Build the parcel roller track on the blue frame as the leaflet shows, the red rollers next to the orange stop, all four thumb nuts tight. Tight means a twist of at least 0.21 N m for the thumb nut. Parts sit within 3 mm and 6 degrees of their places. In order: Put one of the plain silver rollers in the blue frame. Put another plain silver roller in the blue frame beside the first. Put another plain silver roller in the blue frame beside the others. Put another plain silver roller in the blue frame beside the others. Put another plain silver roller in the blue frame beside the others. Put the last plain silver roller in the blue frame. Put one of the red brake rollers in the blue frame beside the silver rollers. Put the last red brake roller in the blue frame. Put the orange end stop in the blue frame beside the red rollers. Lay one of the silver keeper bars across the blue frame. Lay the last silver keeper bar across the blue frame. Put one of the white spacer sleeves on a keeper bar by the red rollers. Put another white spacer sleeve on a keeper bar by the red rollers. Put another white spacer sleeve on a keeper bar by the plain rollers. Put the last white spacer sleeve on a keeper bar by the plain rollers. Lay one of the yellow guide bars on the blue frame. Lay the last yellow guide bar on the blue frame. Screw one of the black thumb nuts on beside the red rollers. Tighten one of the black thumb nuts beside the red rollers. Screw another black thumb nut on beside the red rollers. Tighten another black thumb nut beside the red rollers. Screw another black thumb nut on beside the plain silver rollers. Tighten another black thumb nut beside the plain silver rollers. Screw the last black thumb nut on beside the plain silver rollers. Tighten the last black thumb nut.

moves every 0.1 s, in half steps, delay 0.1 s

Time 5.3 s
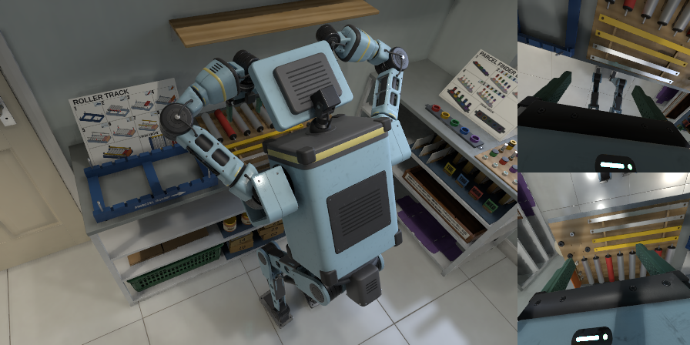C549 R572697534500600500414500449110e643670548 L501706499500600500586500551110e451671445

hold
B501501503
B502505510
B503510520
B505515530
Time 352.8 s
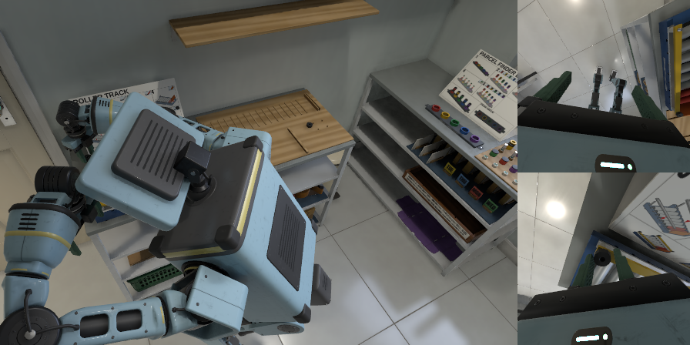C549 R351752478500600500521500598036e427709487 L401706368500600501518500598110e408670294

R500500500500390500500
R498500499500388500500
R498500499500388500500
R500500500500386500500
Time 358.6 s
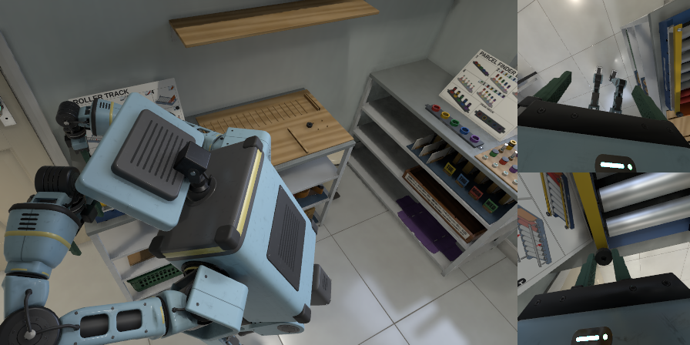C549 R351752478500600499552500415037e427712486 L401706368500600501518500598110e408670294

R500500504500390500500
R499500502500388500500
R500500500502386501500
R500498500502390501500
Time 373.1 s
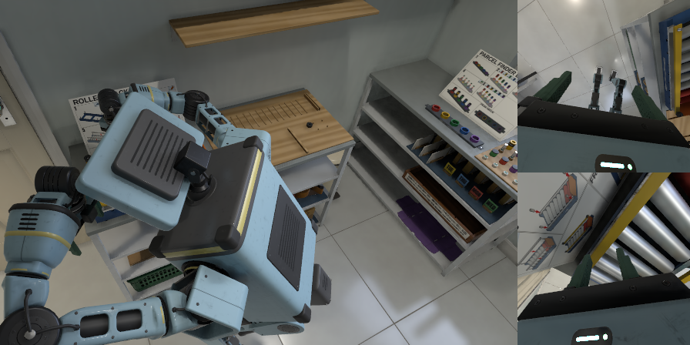C549 R389747495499600500598501480044e463710521 L401706368500600501518499598110e408670294

R627502553499460497500e630496548
R627500553499460497500e629488536
R627500553499458497500e635484524
R627500553499456497500
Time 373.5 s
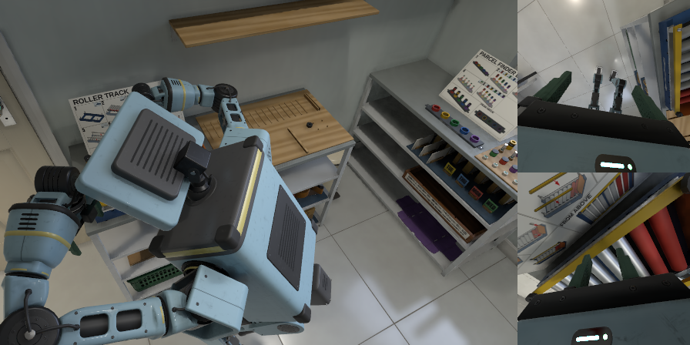C549 R416748507499600500600501509044e492709530 L401706368500600501518499598110e408670294

R625498554498454499500
R627500555499454497500
R627500555500454500500
R626500553500454500500
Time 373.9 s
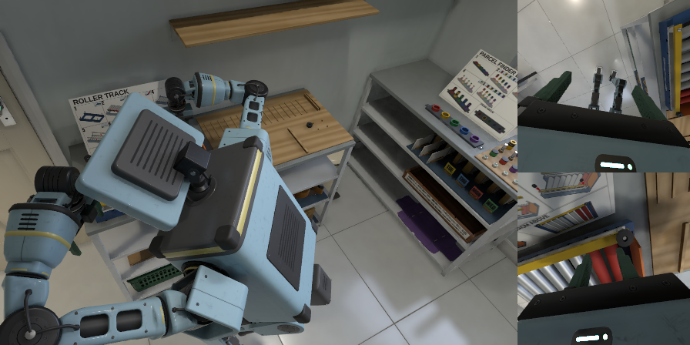C549 R442747519500600500591500542044e522702527 L401706368500600501518499598110e408670294

R626500553501454498500e627474449
R625500554499454497500e618486442
R623500553498452499500e605490436
R625500554500452500500e597490429
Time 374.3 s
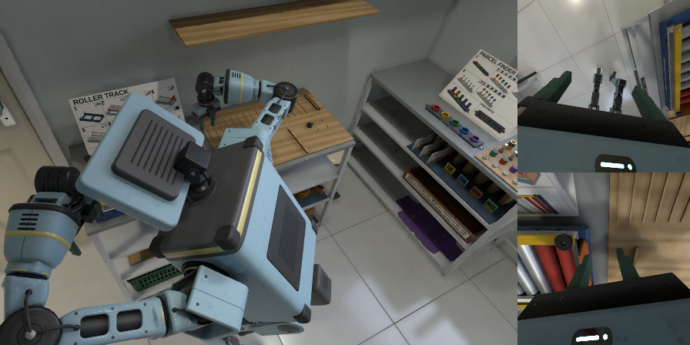C549 R472748532500600500569500573044e548698515 L401706368500600501518499598110e408670294

R627502555501452498500e583496431
R625502554501454498500e570502434
R623504553500454500500e559506438
R626506553500454500500e547510445
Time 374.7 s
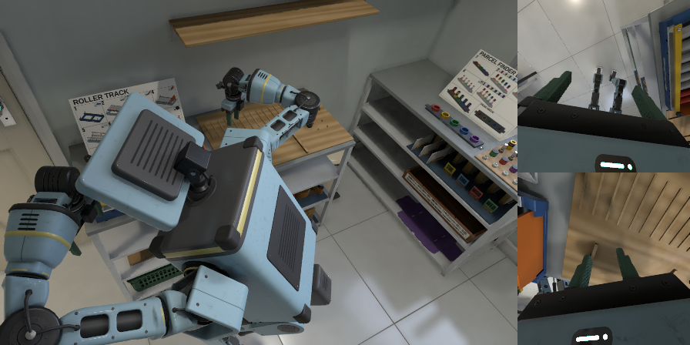C549 R496748542499600500544500590044e564698501 L401706368500600501518499598110e408670294

R626506553500454500500e536510453
R624506552501456498500e528506460
R625508550501458498500e523508467
R627510549501458498500e517508475
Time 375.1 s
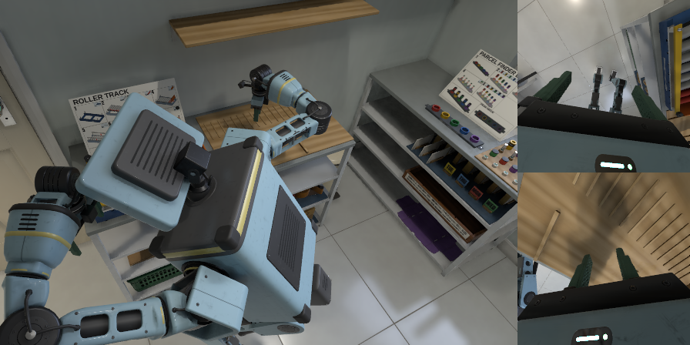C549 R523750553499600500513500599044e571701491 L401706368500600501518499598110e408670294

R627512546500460500500e511508481
R627512544500462500500e505512494
R629514541501464498500
R626518537501466498500
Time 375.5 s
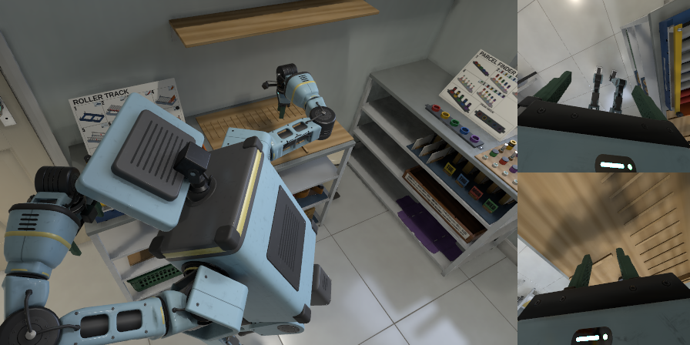C549 R554753564499600500481500598044e572703489 L401706368500600501518499598110e408670294

R617522533501470498500
R608522530501474498500e485514526
R586522524501480498500
R563522517502484501500
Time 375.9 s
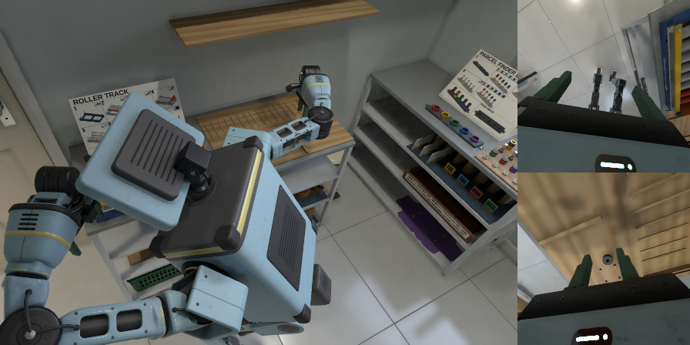C549 R575757570499600499464500593044e570705494 L401706368500600501518499598110e408670294

R540520513503490499500
R522518509501494498500
R511512505
R503506504501498498500
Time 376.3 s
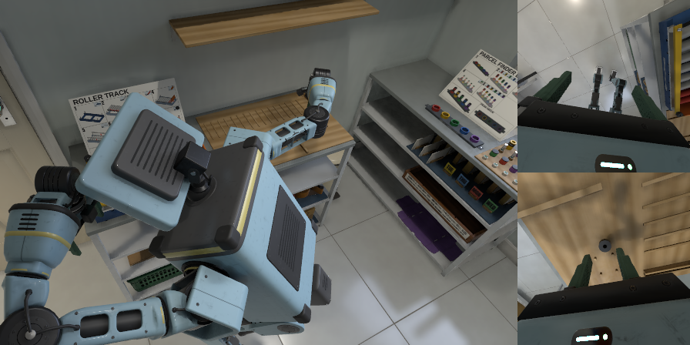C549 R583761572498600500458500591044e568707496 L401706368500600501518499598110e408670294

R501502503
R500502500
hold
R500500500
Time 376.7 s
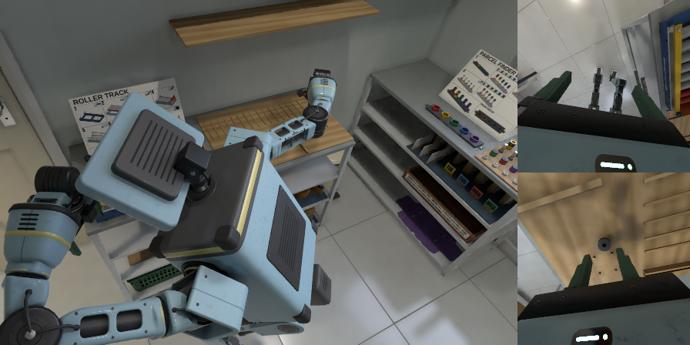C549 R583762572499600500458499591044e568707496 L401706368500600501518500598110e408670294

hold
hold
R499522502
R500546504
R500558504
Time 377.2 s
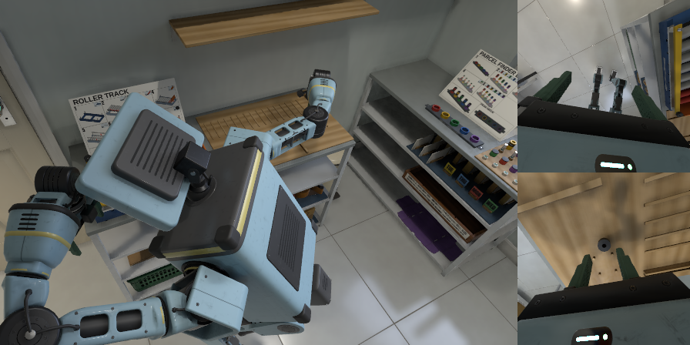C549 R583765572499600500458500591044e567709497 L401706368500600501518499598110e408670294

R501556503
R500540500
R500520500
R500506500
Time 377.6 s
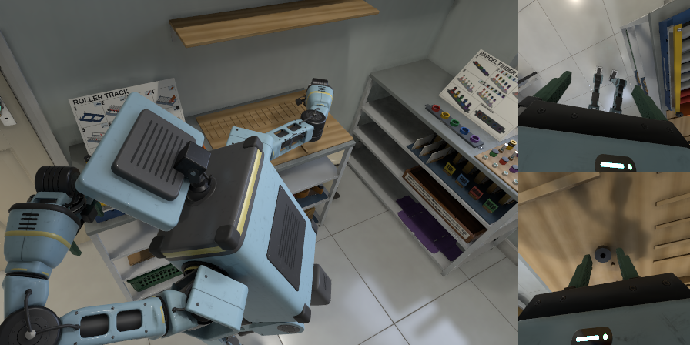C549 R583775573499600500458499591044e566713498 L401706368500600501518500598110e408670294

R500502500
hold
hold
R500500500500500500474
hold
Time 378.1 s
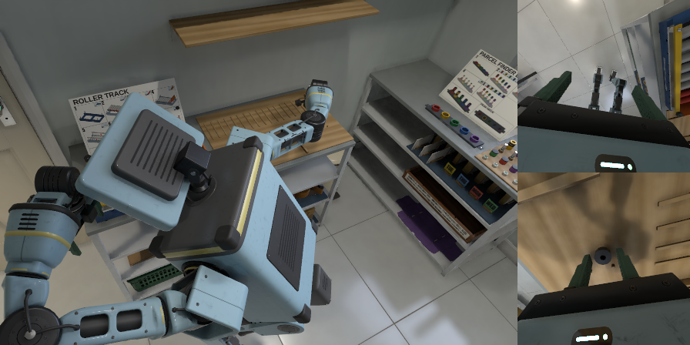C549 R583776573499600500458499591038e566713498 L401706368500600501518500598110e408670294

hold
hold
R500496500
R500480500
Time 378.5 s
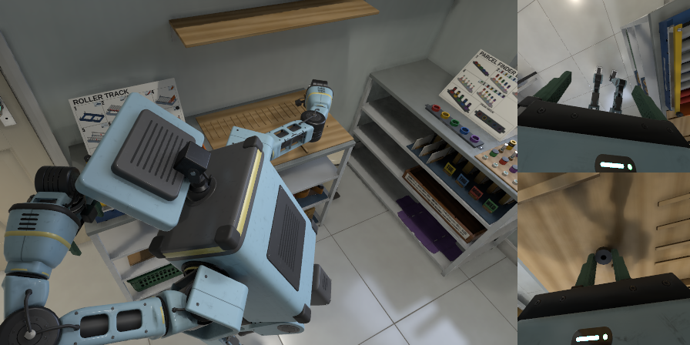C549 R583775573499600500458499591028e566713498 L401706368500600501518500598110e408670294

R498460499
R484440497500494500500e509476491
R464430491500488500500
R431430482500480500500
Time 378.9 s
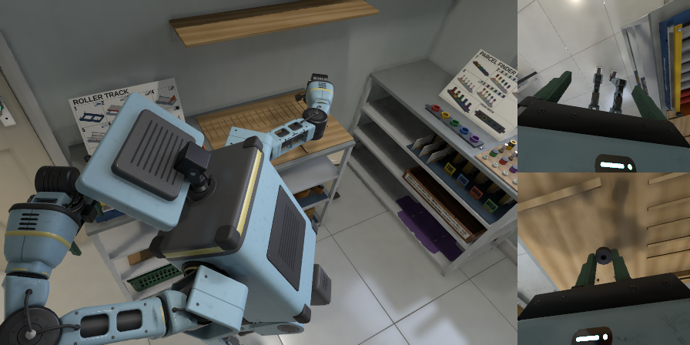C549 R578762572500600501452499588028e568708495 L401706368500600500518500598110e408670294

R400436473499474502500
R381448466499470502500e516478477
R374458463499468502500e511486483
R373466460499466502500e505488489
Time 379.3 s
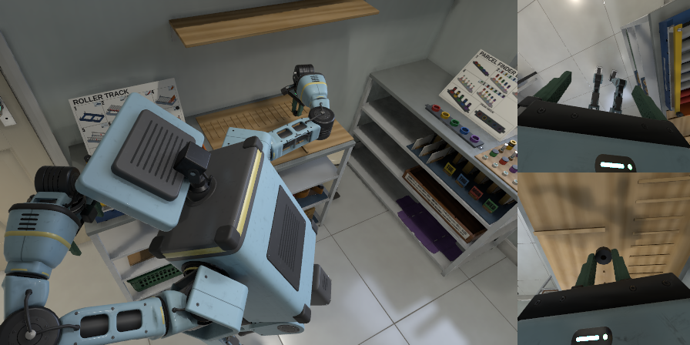C549 R553751564500600501434499575028e572702489 L401706368500600500518500598110e408670294

R373470456497464501500e499492502
R373474451497462501500e494492508
R373480447499460502500e491494513
R374484443499458502500e489498519
